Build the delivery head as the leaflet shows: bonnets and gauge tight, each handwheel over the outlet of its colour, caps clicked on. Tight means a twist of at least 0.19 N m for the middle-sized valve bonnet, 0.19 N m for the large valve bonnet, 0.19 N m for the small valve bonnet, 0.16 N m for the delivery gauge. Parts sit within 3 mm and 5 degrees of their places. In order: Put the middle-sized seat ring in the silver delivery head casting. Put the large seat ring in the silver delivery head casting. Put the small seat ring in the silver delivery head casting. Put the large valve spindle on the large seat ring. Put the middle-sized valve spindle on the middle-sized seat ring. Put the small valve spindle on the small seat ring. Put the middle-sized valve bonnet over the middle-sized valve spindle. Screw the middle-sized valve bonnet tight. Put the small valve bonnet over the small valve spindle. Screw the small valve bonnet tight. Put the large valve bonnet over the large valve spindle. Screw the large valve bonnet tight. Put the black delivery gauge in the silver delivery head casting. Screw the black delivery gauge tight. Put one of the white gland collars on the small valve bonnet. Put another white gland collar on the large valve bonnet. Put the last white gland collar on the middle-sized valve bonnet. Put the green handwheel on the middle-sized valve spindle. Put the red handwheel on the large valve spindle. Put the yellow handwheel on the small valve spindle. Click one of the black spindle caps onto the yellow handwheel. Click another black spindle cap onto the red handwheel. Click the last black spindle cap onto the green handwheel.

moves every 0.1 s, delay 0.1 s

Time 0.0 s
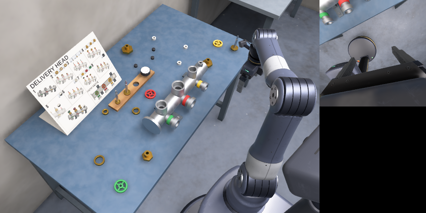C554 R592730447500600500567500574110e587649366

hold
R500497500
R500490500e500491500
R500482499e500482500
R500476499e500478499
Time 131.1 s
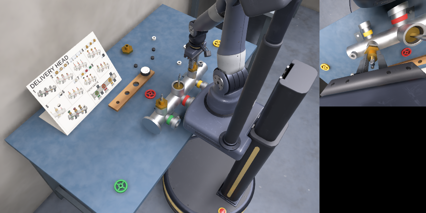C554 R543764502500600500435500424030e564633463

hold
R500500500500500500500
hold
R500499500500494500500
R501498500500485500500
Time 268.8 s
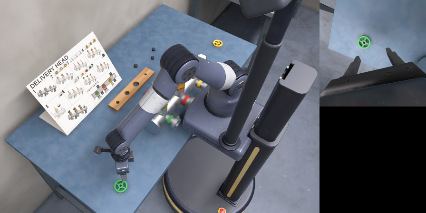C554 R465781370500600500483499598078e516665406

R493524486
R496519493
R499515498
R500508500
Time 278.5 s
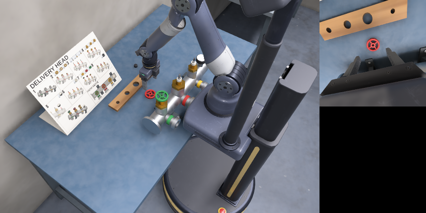C554 R490784488500600500555500584078e524650471

R501521500
R501514500
R501507500
R501503500
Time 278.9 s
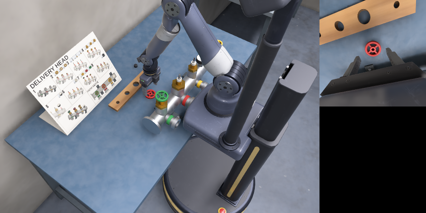C554 R490794488499600500558501582078e518656475

hold
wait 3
R501499499
hold
hold
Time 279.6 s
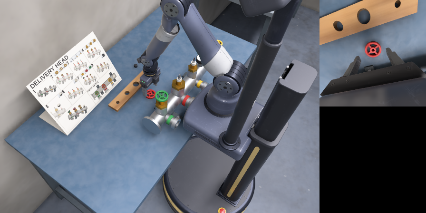C554 R491795488499600500558501582078e517657475

hold
R500508501
R500516501
R501518501
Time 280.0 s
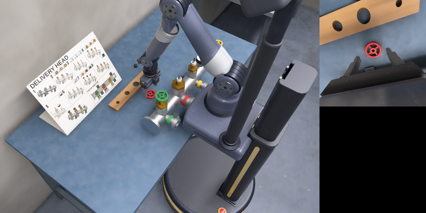C554 R490797488499600500558501582078e516658476

R501516500
R500513500
R500509500
R501504500
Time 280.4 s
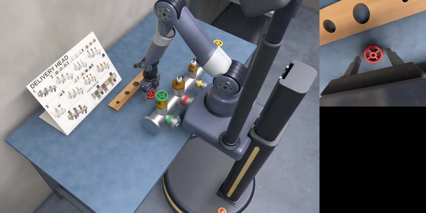C554 R490804488499600500558501582078e511663478

hold
hold
R501499500500500500460
R501500500500500499460
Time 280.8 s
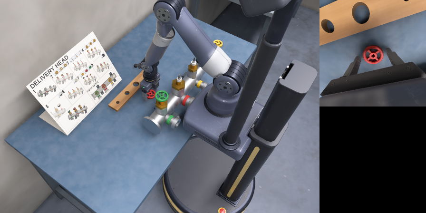C554 R490805488499600500558501582078e511664478

R501500500500500500460
R501499500500500500460
R501499500500500500460
R500499500500500500490
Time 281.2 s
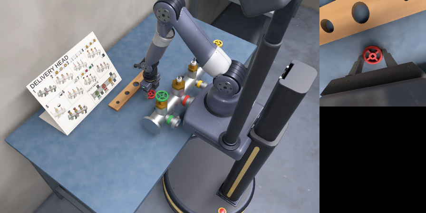C554 R490805488500600500558500582057e511664478

R501498500500501500490
R501487500500501500490
R501475500500502500500
R501463500500504500500
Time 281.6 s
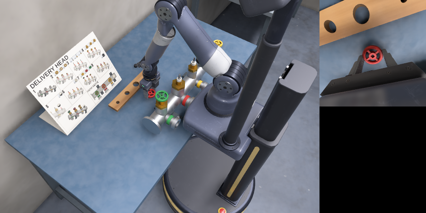C554 R490801488500600500559500581056e512663478

R501456500500505500500
R503453500500506500500
R505451499500507500500
R508452497500508500500
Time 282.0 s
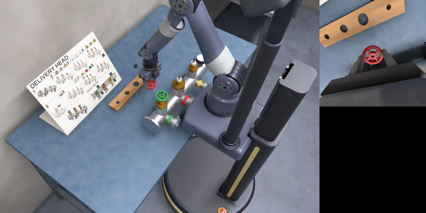C554 R491782488500600500565500576056e524650471

R512453496500509500500
R516455495500509500500
R521456493500509500500
R526460490500509499500
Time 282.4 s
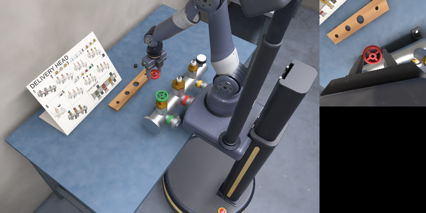C554 R497761486499600500575501567056e542638462

R531464488500509499500
R535469487500508500500
R537474486499507500500
R537480486499506499500
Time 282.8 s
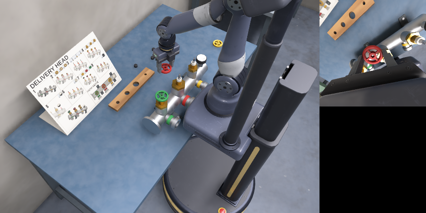C554 R510746480499600500582501557056e564632452

R533487488500505499500
R526497491500504499500
R518507494
R510512497
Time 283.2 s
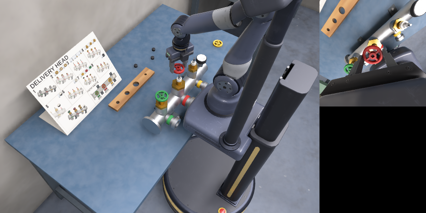C554 R524742476500600500586500551056e580631442

R503511499500500500500
R500506500
R500503500
hold
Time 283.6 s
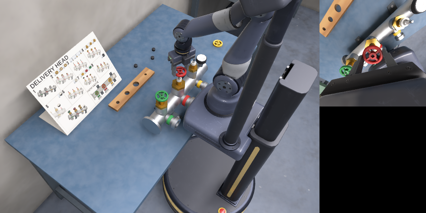C554 R525746475500600500586500551056e579631443

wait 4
R500500501
hold
hold
hold
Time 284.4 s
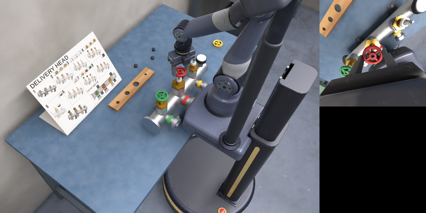C554 R525747475500600500586500551056e579631443

R500500500
R499502500
R499504500500499500500
R500505500
R501504500
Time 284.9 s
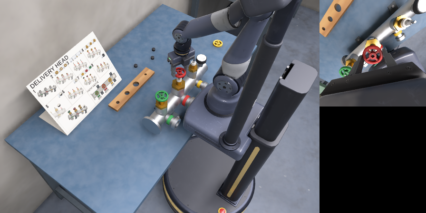C554 R524748475500600500586500551056e578631444

R501504500
R500505500
R500505500
R500504500
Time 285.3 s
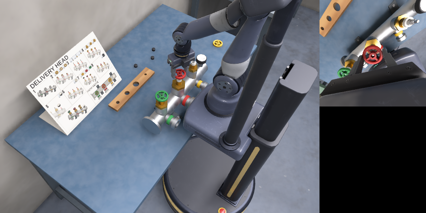C554 R524750475500600500586500551056e576631445

R501504501
R501505501
R501505500
R500505500
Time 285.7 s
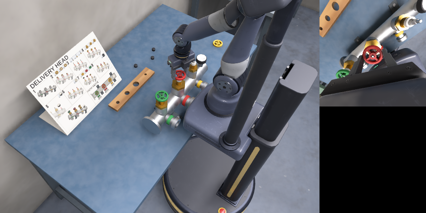C554 R525752475500600500586500551056e574631446

R500504500
R500504500
R500505500
R500500500
